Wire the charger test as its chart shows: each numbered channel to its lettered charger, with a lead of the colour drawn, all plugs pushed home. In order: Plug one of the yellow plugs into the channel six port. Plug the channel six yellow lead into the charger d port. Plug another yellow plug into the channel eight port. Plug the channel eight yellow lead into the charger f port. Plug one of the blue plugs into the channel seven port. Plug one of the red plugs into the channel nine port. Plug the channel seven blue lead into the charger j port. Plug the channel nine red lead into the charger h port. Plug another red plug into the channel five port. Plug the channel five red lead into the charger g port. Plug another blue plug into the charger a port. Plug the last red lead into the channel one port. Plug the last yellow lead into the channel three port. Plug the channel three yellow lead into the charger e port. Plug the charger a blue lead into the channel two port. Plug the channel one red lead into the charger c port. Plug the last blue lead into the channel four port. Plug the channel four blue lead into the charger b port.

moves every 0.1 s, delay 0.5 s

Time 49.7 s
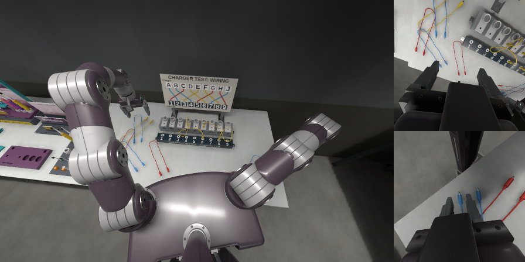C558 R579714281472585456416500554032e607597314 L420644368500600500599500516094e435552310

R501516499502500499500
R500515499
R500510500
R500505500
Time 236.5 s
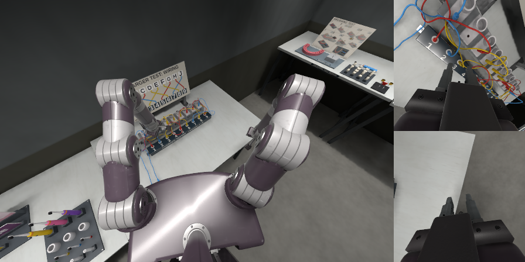C558 R588682357522588541588500452032e568563321 L436689366496596526527476593032e440569326

B505503519
hold
hold
hold
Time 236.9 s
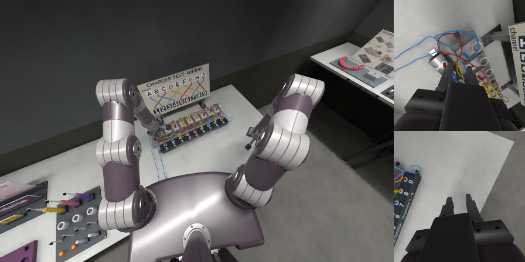C558 R589682355523588541588500452032e569563319 L437689365496597526527476593032e442568324

hold
hold
hold
hold
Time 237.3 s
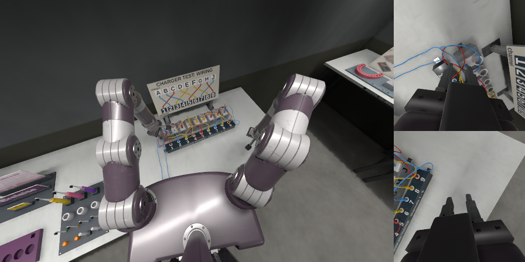C558 R589682356523588541588500452032e569563320 L437689366496596526527476593032e442568325

hold
hold
L502495488498493497500
L506491477496486495500
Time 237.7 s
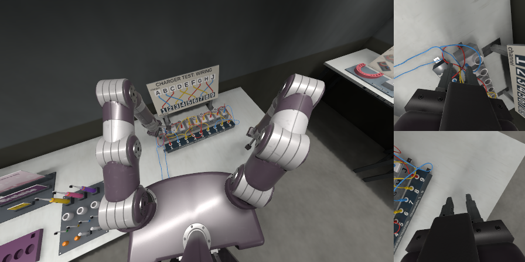C558 R589682356523588541588500452032e569563320 L437689365496597526527476593032e442569325

L508497468493479493500
L509507461490472492500
L509511461488468493500
L509512463487467493500
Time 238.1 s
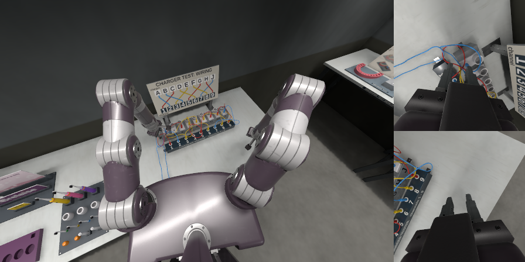C558 R589682356523588541588500452032e569563320 L437688363497597524522477595032e441567324

L509511464487467495500
L509510465487467497500
L509509466487466498500
L508509468487466498500
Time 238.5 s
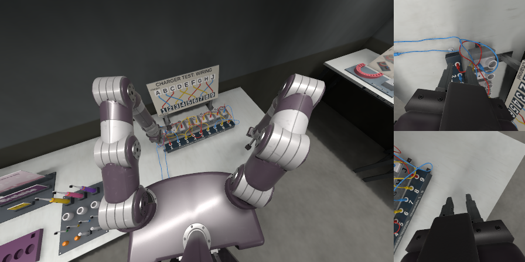C558 R589682356523588541588500452032e569563320 L441690349501599511481489598032e442565324

L508509468486467500500
L508509468486467501500
L509509468486467503500
L509509468485468504500
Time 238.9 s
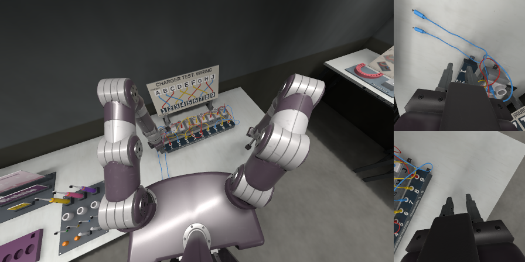C558 R589682356523588541588500452032e569563320 L445694334506600493435509575032e443568325

L509509466485468505500
L509511465485468507500
L510515463484469508500
L510521463484470508500
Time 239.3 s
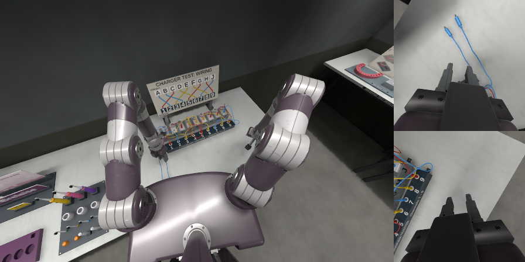C558 R589682356523588541588500452032e569563320 L449699320512596476406519530032e443574328

L507525475488479506500
L502526488494490503500
L500518496
L499506499500499500500
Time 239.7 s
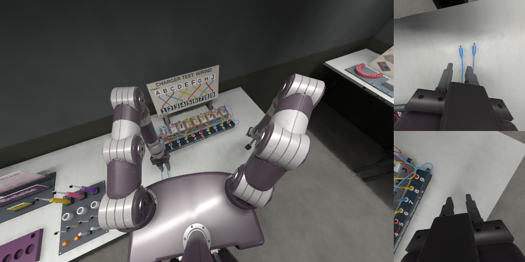C558 R589682356523588541588500452032e569563320 L454705305518590461403510478032e443583332

hold
hold
L499507500501502500500
L499514501501504500500
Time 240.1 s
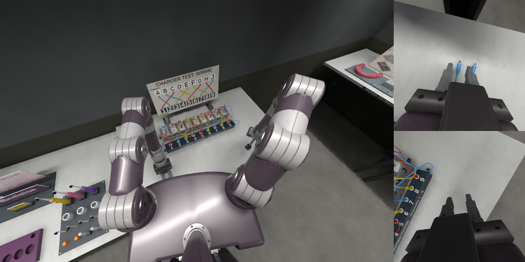C558 R589682356523588541588500452032e569563320 L456715298521586454409500457032e443597335

L499516500501504500500
L499514500
L499510500
L499506499
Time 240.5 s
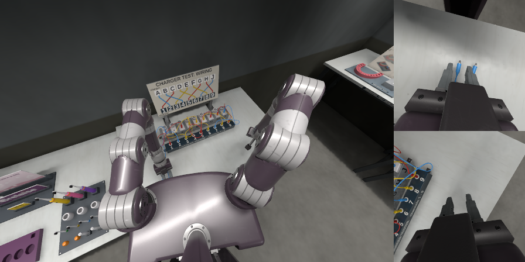C558 R589682356523588541588500452032e569563320 L456716298521587455409500458032e443598335

hold
hold
hold
hold
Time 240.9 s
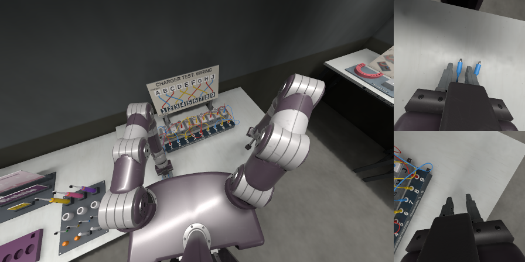C558 R589682356523588541588500452032e569563320 L456723298519587454408500461032e444604335

L499499499500500500468
hold
hold
L500500499
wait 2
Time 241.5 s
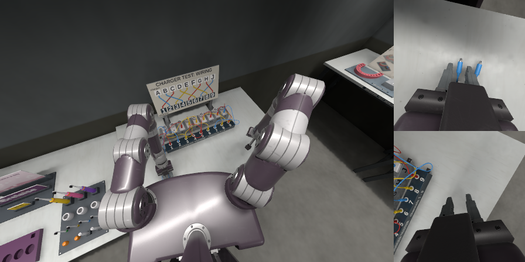C558 R589682356523588541588500452032e569563320 L455723298519587454408500461032e444605335

L499481501503501502500
L499464506506501504500
L500466522513503508500
L501476538519505512500
L501485538519504512500
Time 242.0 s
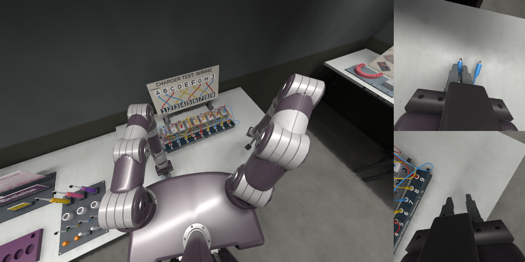C558 R589682356523588541588500452032e569563320 L455723298519587454408500461011e444605336

L502493530517503510500
L502496526516504509500
L505495529518505510500
L511493534521505511500
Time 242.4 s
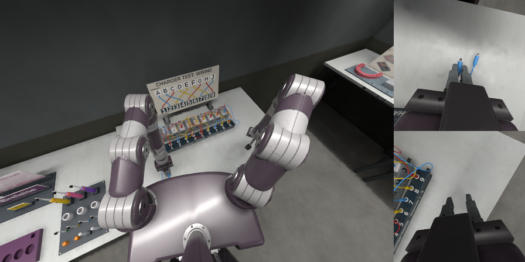C558 R589682356523588541588500452032e569563320 L455710309507596472407496465011e452586332

L516492536524505511500
L520491536526505511500
L525490536527504510500
L529489536528503509500
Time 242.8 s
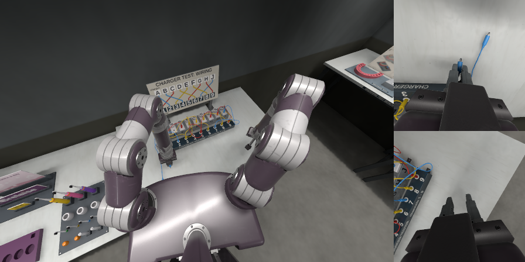C558 R589682356523588541588500452032e569563320 L457708323491600498405491469011e462581320

L534487535529501507500
L541486533529499505500
L549486527528498504500
L557486519525497502500
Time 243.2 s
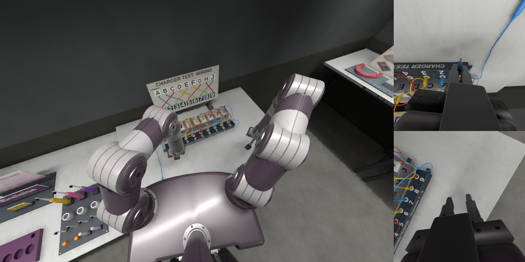C558 R588682356523588541588500452032e569563320 L466704340476590536405486470011e475583308

L550494511519498500500
L532505507512499500500
L515507505506499499500
Re501500501 L504504502e484518486
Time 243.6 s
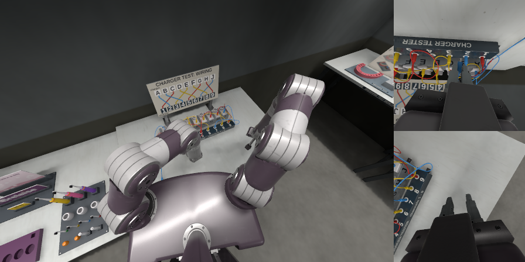C558 R588682356523588541588500452032e569563320 L485698355468564569407492464011e491594301

hold
hold
hold
hold
